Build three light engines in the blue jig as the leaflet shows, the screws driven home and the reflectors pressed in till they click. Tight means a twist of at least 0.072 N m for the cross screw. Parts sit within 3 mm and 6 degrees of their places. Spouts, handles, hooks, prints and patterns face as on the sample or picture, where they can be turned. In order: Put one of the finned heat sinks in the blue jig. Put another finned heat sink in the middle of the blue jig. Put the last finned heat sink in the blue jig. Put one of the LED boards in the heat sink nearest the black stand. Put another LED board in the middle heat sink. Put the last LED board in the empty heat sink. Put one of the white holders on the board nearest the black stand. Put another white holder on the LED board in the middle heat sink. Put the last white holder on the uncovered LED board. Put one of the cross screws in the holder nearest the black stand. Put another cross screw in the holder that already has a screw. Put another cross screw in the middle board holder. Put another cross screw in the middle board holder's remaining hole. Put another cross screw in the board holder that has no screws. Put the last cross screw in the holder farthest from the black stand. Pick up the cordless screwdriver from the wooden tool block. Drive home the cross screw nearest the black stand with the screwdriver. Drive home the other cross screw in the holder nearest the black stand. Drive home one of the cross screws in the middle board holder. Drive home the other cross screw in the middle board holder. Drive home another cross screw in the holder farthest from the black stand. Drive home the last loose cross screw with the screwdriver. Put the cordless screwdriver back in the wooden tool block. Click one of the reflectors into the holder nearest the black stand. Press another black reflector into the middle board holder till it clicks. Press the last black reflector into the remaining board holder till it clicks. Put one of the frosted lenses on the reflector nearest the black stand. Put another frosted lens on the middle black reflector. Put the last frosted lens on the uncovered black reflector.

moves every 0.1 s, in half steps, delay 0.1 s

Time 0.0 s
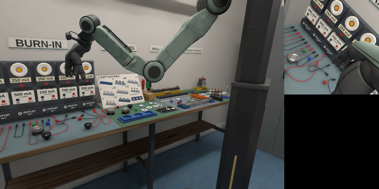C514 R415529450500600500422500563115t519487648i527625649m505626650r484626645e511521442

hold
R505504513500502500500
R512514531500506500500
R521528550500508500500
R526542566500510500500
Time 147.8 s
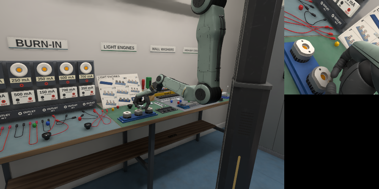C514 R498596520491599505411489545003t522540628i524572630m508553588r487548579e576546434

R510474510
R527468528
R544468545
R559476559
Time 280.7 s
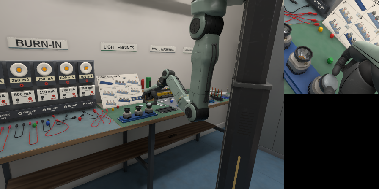C514 R513591529497600499420498560017t523531629i523580631m508554575r487552567e570573444

R499502498502500499500t499506497i501493498
Rt500502499i500497499
Rt500499500i500500499
Ri500501500
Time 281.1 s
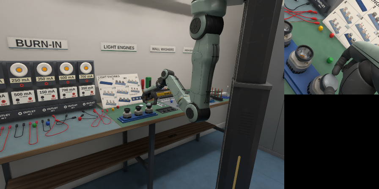C514 R513591529498600501420498560017t522531629i523580631m508554575r487552567e571573443

R500500500t501498500
Rt500497500i499503500m500499503r500499502
Rt500499500m500499507r500498506
Ri500502500m500500507r500499506
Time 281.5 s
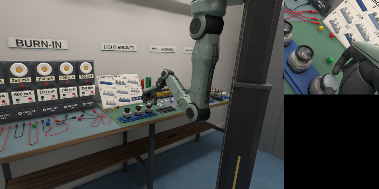C514 R513591529498600501420498560020t523528629i523582631m508554576r487551568e571573443

Rm500500507r500499507
Rm500500507r500499506
Rr500499505
Rm500500503r500499503
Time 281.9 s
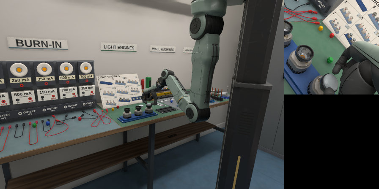C514 R513591529498600501420498560021t522528629i523584631m508553586r487549577e571573443

hold
R501498502
R505488507500504500500
R512476514500508500500t500499500i500502500
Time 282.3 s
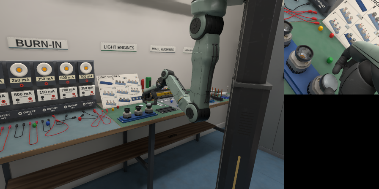C514 R513591529498600501420498561021t522528629i523584631m508553589r487548579e571573443

R527472532500518500500t500498500
R544476555500528500500
R553482568500534500500
R556486573499536498500
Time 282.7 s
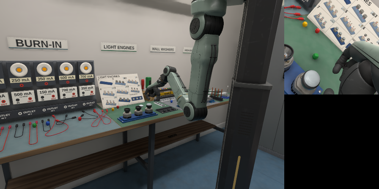C514 R520585538498600502431498573023t522527629i523586631m508553589r487548579e569573448

R557490575500536500500
R557492575502536499500
R559496573502536499500
R560496575502536499500
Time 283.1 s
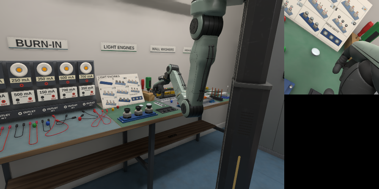C514 R533583555498600501453498588023t522527629i523586631m508553589r487548579e567572456

R557498575502538499500
R557500575502538499500
R559502576502536499500
R557504575502536499500
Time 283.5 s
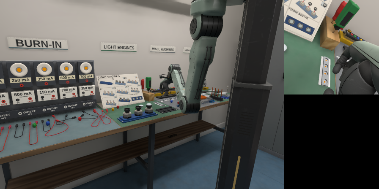C514 R546583571498600502480498598023t522527629i523586631m508553589r487548579e567570466

R559506573502536499500
R559506573502536499500
R557508575502538499500
R556510576502538496500
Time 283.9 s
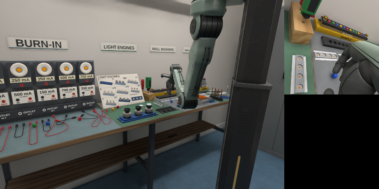C514 R559584587499600502507498600023t522527629i523586631m508553589r487548579e568567478

R557512575502536496500
R557514575502536499500
R556516573502536499500
R556518573502536499500
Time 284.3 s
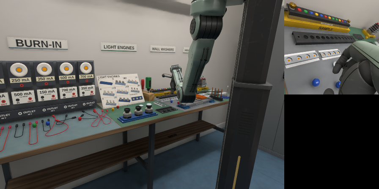C514 R571587603500600502534499594023t522527629i523586631m508553589r487548579e568562490

R556522573503536498500
R555526571503536498500
R548530564502534499500
R543532558502532499500
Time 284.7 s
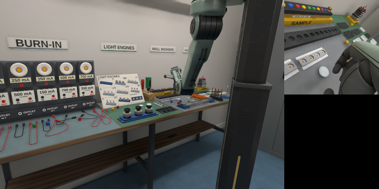C514 R584592619500600502558498581023t522527629i523586631m508553589r487548579e570553504

R536532548503526498500
R527532538503522498500
R516524523502514499500
hold
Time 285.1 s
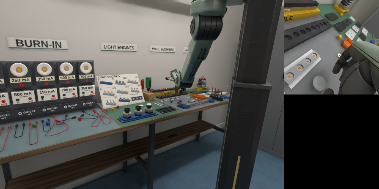C514 R591599629501600502572498569023t522527629i523586631m508553589r487548579e571543516

R500502500
R497500500
hold
R498512504
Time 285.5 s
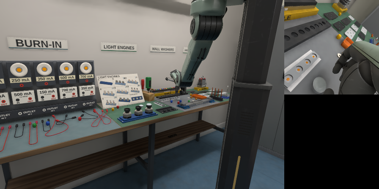C514 R591599629502600502573497569023t522527629i523586631m508553589r487548579e571542518

R496530508
R494538509499500498500
R496536508
R498528504502500499500
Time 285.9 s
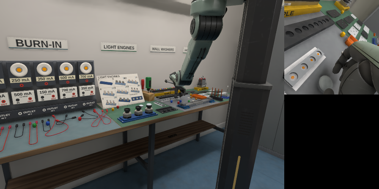C514 R591606631502600502573497569023t522527629i523586631m508553589r487548579e570540520

R498520501
R499512498
hold
hold
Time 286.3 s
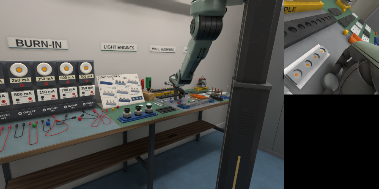C514 R590609631502600502573497569023t522527629i523586631m508553589r487548579e570538521

Rt500503500i500498500
Rt500505500i500495500
Ri500495500
Ri501495500
Rt500497500i500499500
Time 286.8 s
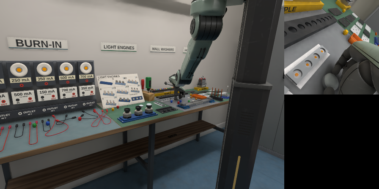C514 R590609631502600502573496569018t522531629i523582631m508553589r487548579e570538521

Rt500501498i500497498m500500499r500500499
Ri500497498m500500497r500500497
Rt500503499i500496499m500500496r500500496
Rt500504499i501495499m500500496
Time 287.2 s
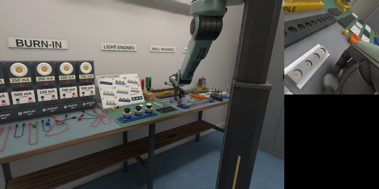C514 R590609631502600502573496569017t522530628i523580630m508553587r487548577e570538521

Rt500504499m500500496r500500497
Rt500505498i501493498m500500496r500501497
Rm500500496r500501497
Rt500506498i501492497m500500497r500501497
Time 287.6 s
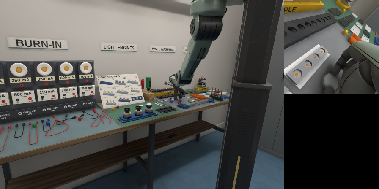C514 R590609631503600503573496569017t522530629i523580631m508553582r487549573e570538521

R500496500
R500488500t501507497i502491496m500501497r500501497
R495474493
R487460482501496502500
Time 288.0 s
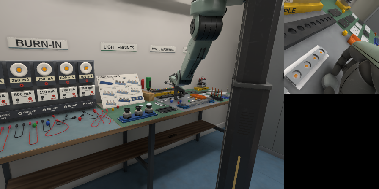C514 R590608631503600503573496569017t523530629i523580631m508554578r487550570e570539520

R475452471501494502500t500508497m500500499r499501498
R468452461501494502500
R462456456501492502500
R454460445501492502500
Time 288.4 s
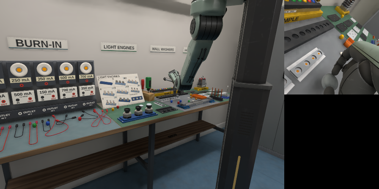C514 R585597624501600504570496571017t523530629i524580631m508554577r486551567e569547512

R445462436501492502500
R439466428501490504500
R437470425501490504500
R436476423500490503500
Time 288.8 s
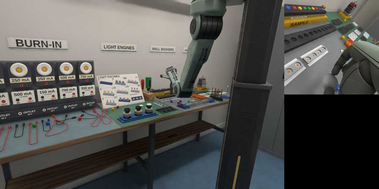C514 R573589610499600506565496576017t523530629i524580631m508554577r486551567e565556500

R434480424500490503500
R434482424500490503500
R433484422500490503500
R433488422501490504500
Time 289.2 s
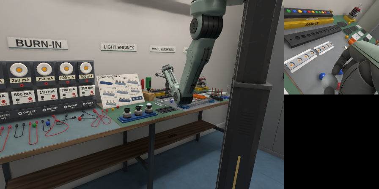C514 R559585593497600508559496581017t523530629i524580631m508554577r486551567e562563486

R433490422501490504500
R433492422500490503500
R433494422500490503500
R432496421501490504500
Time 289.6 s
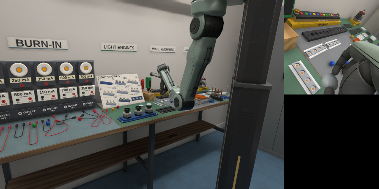C514 R544582576494599509553495585017t523530629i524580631m508554577r486551567e560568473

R432496421501490504500
R435498421500490503500
R433500422499490506500
R433502422499488506500
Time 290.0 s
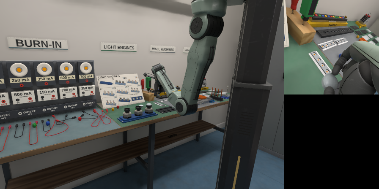C514 R530581559491599510547495588017t523530629i524580631m508554577r486551567e561571461

R433502422500488503500
R432504421500490503500
R432506421501490504500
R433508422499490506500
